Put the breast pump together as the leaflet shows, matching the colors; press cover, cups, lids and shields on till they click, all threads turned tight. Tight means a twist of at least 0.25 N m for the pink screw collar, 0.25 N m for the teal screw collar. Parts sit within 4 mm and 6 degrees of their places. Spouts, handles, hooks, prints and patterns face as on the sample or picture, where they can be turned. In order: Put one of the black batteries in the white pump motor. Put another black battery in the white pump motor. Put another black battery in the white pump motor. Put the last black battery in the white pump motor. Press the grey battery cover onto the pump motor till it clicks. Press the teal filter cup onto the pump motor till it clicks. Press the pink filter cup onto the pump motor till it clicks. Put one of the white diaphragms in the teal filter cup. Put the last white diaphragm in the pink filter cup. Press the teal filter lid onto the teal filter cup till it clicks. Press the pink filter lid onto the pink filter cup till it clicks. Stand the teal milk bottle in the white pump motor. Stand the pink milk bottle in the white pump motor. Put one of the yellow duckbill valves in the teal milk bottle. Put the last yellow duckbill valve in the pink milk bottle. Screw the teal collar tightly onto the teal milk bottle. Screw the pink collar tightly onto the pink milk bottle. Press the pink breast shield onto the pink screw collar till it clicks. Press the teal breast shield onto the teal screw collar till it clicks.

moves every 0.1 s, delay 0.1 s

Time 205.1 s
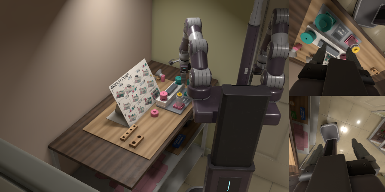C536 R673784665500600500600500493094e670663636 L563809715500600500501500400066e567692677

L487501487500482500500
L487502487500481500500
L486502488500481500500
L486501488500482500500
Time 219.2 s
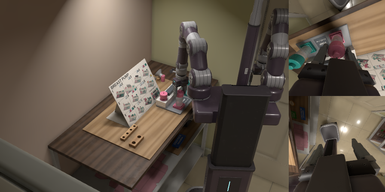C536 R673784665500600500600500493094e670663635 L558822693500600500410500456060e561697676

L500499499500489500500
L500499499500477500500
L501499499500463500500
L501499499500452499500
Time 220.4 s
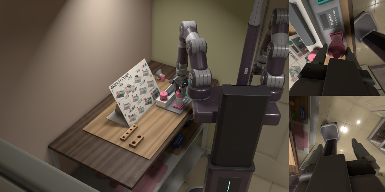C536 R673784665500600500600500493094e670663635 L558822693500600501568501427060e561697677

L500500499500446499500
L500499499500446499500
L501499499500447499500
L501499499500447499500
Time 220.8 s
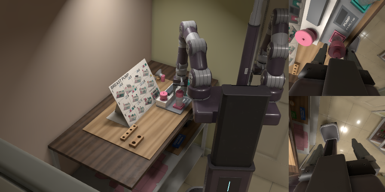C536 R673784665500600500600500493094e670663635 L558822693500600501600500500060e561697677

L500499499500447500500
L500499499500447500500
L500499499500446499500
L500499499500446499500
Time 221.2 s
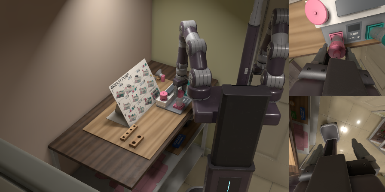C536 R673784665500600500600500493094e670663635 L558822693500600501569500573060e561696678

L500499499500447499500
L501500499500447499500
L500500499500447500500
L500499499500447500500
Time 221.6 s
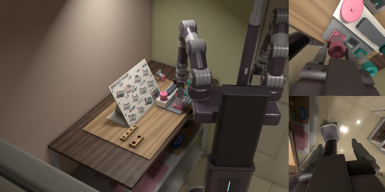C536 R673784665500600500600500493094e670663635 L558822693501600500494500600060e561696679

L500499499500446499500
L500499499500447499500
L500499499500447500500e501499500
L501499499500448500500
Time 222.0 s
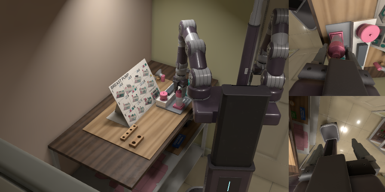C536 R673784665500600500600500493094e670663635 L558822693501600500423500564060e560696679

L501499499500458500500
L500499499500470500500
L500500499500485500500
hold
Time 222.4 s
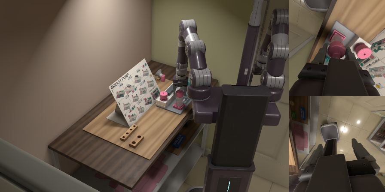C536 R673784665500600500600500493094e670664635 L558822693500600500401500513060e561696679

L500499499500500500500
L500499499500500500460
L500499499500500500460
L500499499500500500460
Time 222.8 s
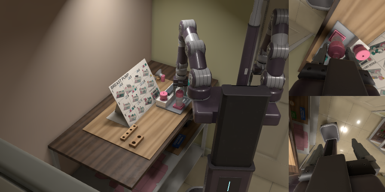C536 R673784665500600500600500493094e670664635 L558822693500600500401500512051e561696679

L500499499500500500490
L500499499500500500490
L500499499501500500490
hold
hold
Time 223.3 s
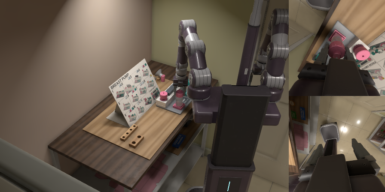C536 R673784665500600500600500493094e670664635 L558822693500600501401500512051e560696679

L500499499500500500500
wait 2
L501500499500511500500
L501500499500524501500
L500500499500537501500
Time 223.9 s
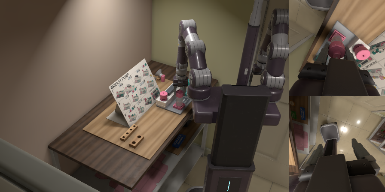C536 R673784665500600500600500493094e670664635 L558822693500600500404500529051e561696679

L500501500500548500500
L500501499500552500500
Re500500501 L500501499500552500500e500502497
L500501499500552500500
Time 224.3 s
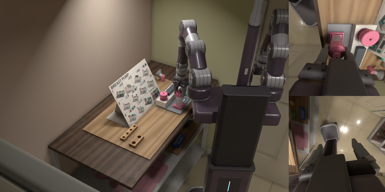C536 R673784665500600500600500493094e670664635 L558822693500600500442500581051e561696679

L500501499501552500500
L500501499501553501500
L500501499500553501500
L500501499500553501500
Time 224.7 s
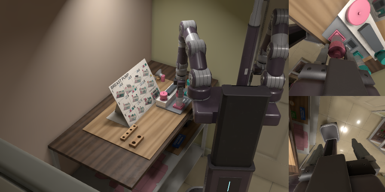C536 R673784665500600500600500493094e670664635 L558822693500600500528500596051e561697678

L499501499501553501500
L499501499501552500500
L499501499501552500500
L500501499501553501500
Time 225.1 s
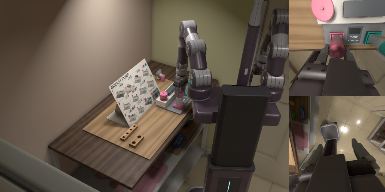C536 R673784665500600500600500493094e670664635 L558823693501600500583499556051e561697678

L500501499501553501500
L500501499501552501500
L500501499501552501500
L500501499501553501500
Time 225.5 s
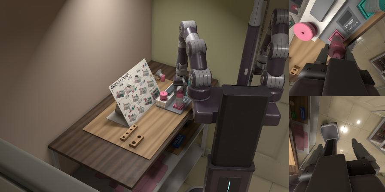C536 R673784665500600500600500493094e670664635 L558823693500600500598500479051e561697678

L499501500501553501500
Re500500501 L499501500501552501500e500503497
L499501500501552500500
L500501499501553500500
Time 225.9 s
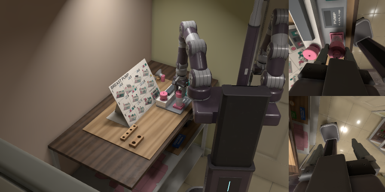C536 R673784665500600500600500493094e670663635 L558823693500600499553499415051e561697677

L500501499502551501500
L500501500501542501500
L500501500501531500500
L500501500501520500500
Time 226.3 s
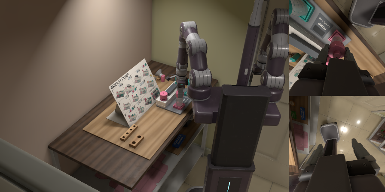C536 R673784665500600500600500493094e670663635 L558823693500600499487499401051e561698677

L500501500501513500500
L500501500501511500500
L500501500501510500500
L500501500501510500500
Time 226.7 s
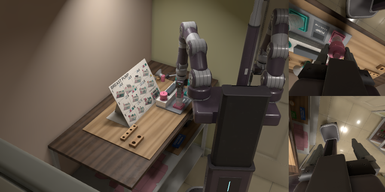C536 R673784665500600500600500493094e670663635 L558823693500600500466500406051e561698677

L500501500501510500500
L500501500501510500500
L500501500501510500500
L500501500501510500500
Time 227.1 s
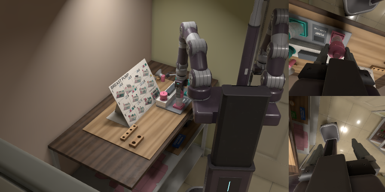C536 R673784665500600500600500493094e670663635 L558823693500600500452500412051e561698677

L500501500501510500500
L500501500501511500500
L500501500501511500500
L500499499500500500500
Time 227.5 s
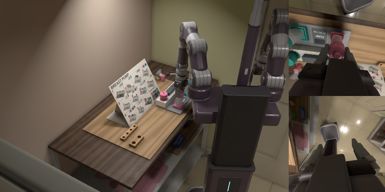C536 R673784665500600500600500493094e670663635 L558823693500600500439500421051e561698677

hold
L500500499500498500500
hold
hold
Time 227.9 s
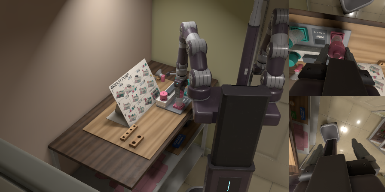C536 R673784665500600500600500493094e670663635 L558823693500600499441499419051e562698676

L500499499500500500510
hold
hold
L500495499
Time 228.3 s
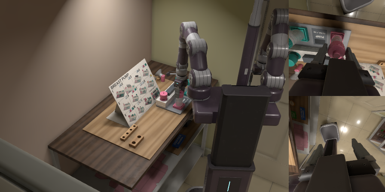C536 R673784665500600500600500493094e670663635 L558823693500600499441499419061e562698676

L500487499
L500480499
L500476498
L494474500500499499500
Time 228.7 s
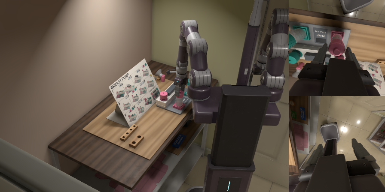C536 R673784665500600500600500493094e670663635 L558815693500600500442500419061e562691672

L485475504
L471484508500498500500
L459498511500497500500
L454508513500497500500
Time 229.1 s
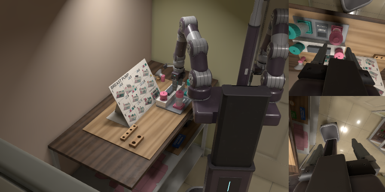C536 R673784665500600500600500493094e670663635 L549809696501600500444500417061e555688669

L454513513500497501485
L458513511
L465511509500498501500
L475508506500498501500
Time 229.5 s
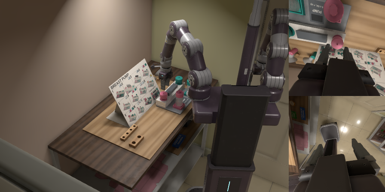C536 R673784665500600500600500493094e670663635 L530814702501600499447500415046e544696672

L484505504
L492503502501499501500
L497501500
hold
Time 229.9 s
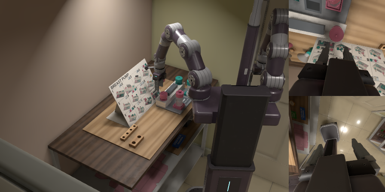C536 R673784665500600500600500493094e670663635 L524816704500600500448500414046e541699672

hold
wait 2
L501499499
L502499499
hold
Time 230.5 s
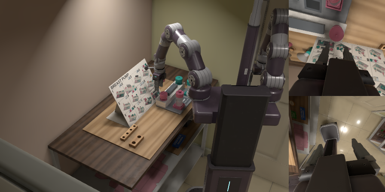C536 R673784665500600500600500493094e670663635 L524816704500600500448500414046e541699672

hold
hold
B505499495
B516498484
B530495471
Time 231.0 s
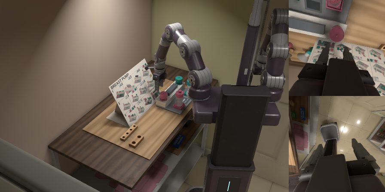C536 R674784665500600501600500492094e671663637 L525816706500600500447501415046e543699677

B542493461
B549492454
B551491451
B549491452
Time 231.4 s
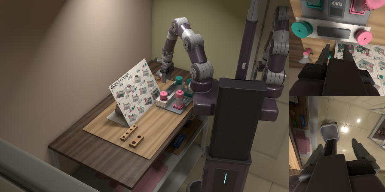C536 R687784678500600500598500480094e682663649 L545817736500600500437500422046e560699706

B542492459
B531495469
B518497482
hold
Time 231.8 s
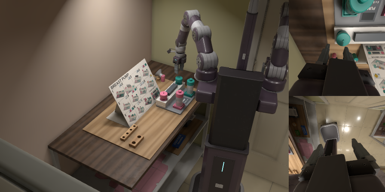C536 R701784686500600500595500469094e690663656 L566816760500600500429500430046e575698725

hold
hold
hold
hold
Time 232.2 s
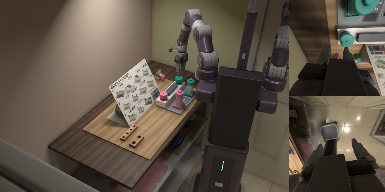C536 R700784684500600501595500469094e690663657 L566816759500600500429500430046e575698725

hold
hold
hold
hold
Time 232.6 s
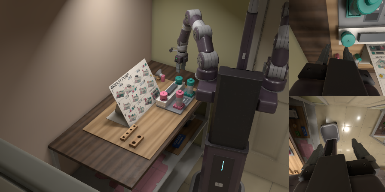C536 R701784686500600500595500469094e690663657 L566816760500600500429500430046e575699725

hold
L494501504
L486503509500499500500
L475505515500498500500
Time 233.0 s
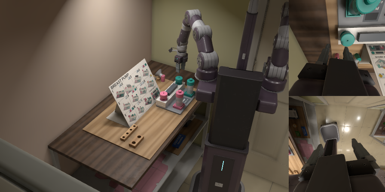C536 R701784685500600500595500469094e690663657 L564817761500600500429500430046e573700726

L466507520500498500500
L460509523501497500500
L458510525501497501500
L461510523501498501500
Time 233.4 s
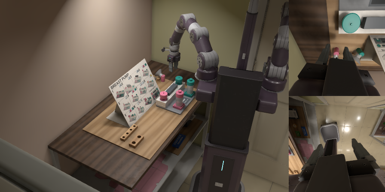C536 R701784685500600500595500469094e690663657 L549821771501600500432500427046e564712729

L467509520501498501500
L478509513
L488508507
L495504502
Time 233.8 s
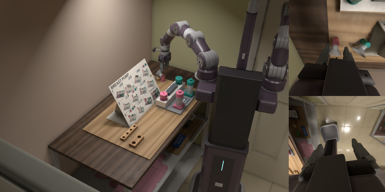C536 R700784686500600500595500469094e690663657 L537826778500600500433500425046e558722731

L499500500
hold
L501499499
L501500499
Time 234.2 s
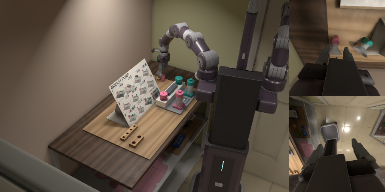C536 R701784685500600500595500469094e690663657 L536826779500600500433500425046e558723731

L501505500
L501511501
L502518501
L502523501
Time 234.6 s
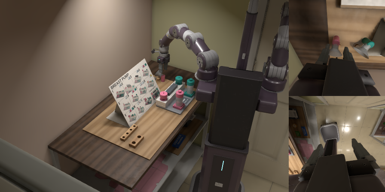C536 R701784685500600500595500469094e690663657 L536830780500600500433500425046e558728732

L501522500
L501518499
L501516499
L501515499
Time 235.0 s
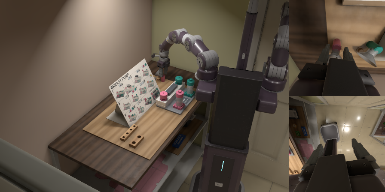C536 R701784685500600500595500469094e690663657 L537841780500600500433500425046e558737733

L500513499
L500510499
hold
L501500498
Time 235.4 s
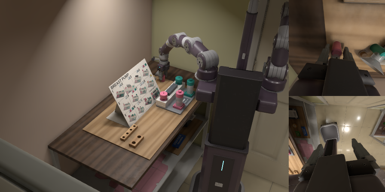C536 R701784685500600500595500469094e690663657 L536846780500600500433500425046e558741733

hold
L501499499500500500460
L501499499500500500460
L500499499500500500466
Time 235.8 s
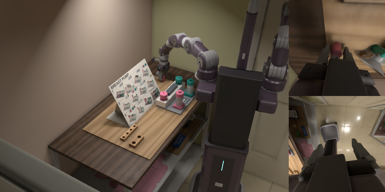C536 R701784685500600500595500469094e690663657 L537846780500600500433500425030e558741733

hold
hold
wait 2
L501498499
hold
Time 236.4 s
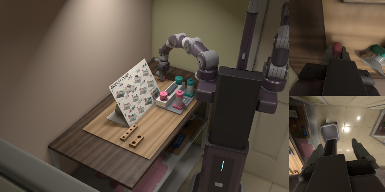C536 R701784685500600500595500469094e690663657 L536846780500600500433500425030e558742733

hold
hold
L500491499
L501482498500499500500
L502472495500496500500
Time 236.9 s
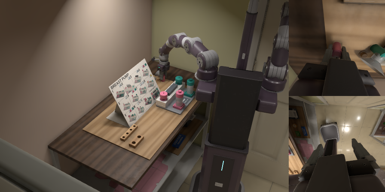C536 R701784685500600500595500469094e690663657 L536843780500600500433500425030e558738733

L503467492500493500500
L503469487500488499500
L504475483499483499500
L505480482499482500500
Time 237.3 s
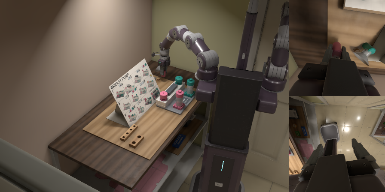C536 R701784685500600500595500469094e690663657 L537831776500600501445501417030e558723731

L505483481499482500500
L505485481500481500500
L505487482500481499500
L505489482499482499500
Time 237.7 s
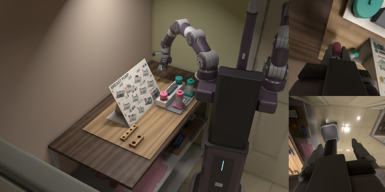C536 R701784685500600500595500469094e690663657 L539824769500600501470501404030e559712727

L505490482499482500500
L505492482500482500500
L505492482500481500500
L505492481499481500500
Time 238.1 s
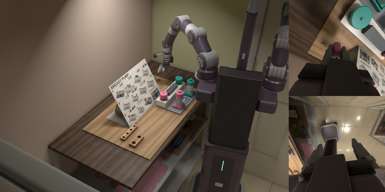C536 R701784685500600500595500469094e690663657 L541821762500600501498501400030e559706724

L505493481499482500500
L505493482500482499500
L505493482500482499500
L505493482500482500500
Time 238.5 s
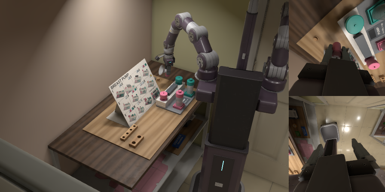C536 R701784685500600500595500469094e690663657 L543818754500600501527501404030e560700720

L505494482499482500500
L505493482499482500500
L505493482500482500500
L505494482500482500500
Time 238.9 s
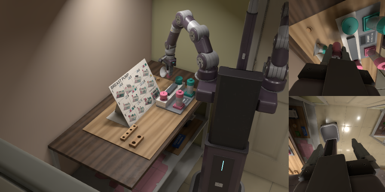C536 R701784685500600500595500469094e690663657 L545815747500600500552500415030e561696716

L505494482500482500500
L505493482500482499500
L505493482500482499500
L505493482499482500500
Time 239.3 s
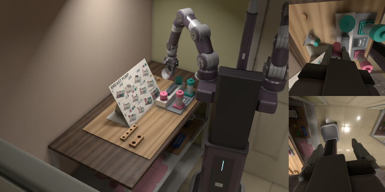C536 R701784685500600500595500469094e690663657 L547813739500600501574500433030e561691712

L504494482499482500500
L504494482500482500500
L505493482500482500500
L505493482500482500500
